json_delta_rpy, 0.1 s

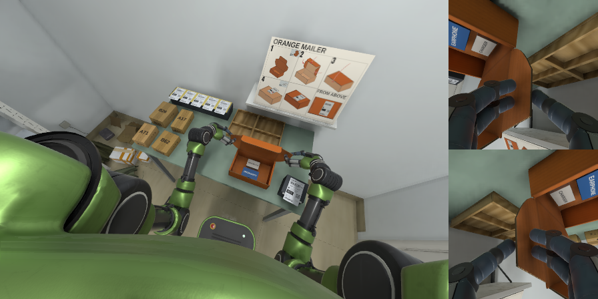R 538 -209 996, 46 58 -67, -78 62 0, 17, tips 0 -18 145, 12 16 146, -12 16 146. L 571 107 996, 33 -67 -67, 90 44 1, 17, tips 0 17 145, 12 -17 146, -12 -17 146. Base. Camera 97 18 1680, 49 14 -86, 27 -96 0

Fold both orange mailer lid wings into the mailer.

{"right": {"grip": 0.10, "thumb": {"thumb_x": 0.0, "thumb_y": 1.1, "thumb_z": 0.0}, "index": {"index_x": 0.0, "index_y": -1.2, "index_z": 0.0}, "middle": {"middle_x": 0.0, "middle_y": 2.3, "middle_z": 0.0}}, "left": {"position": {"x": 0.3, "y": 0.0, "z": -0.2}, "grip": 0.07, "thumb": {"thumb_x": 0.0, "thumb_y": -1.3, "thumb_z": 0.0}, "index": {"index_x": 0.0, "index_y": 1.0, "index_z": 0.0}, "middle": {"middle_x": 0.0, "middle_y": 1.0, "middle_z": 0.0}}}
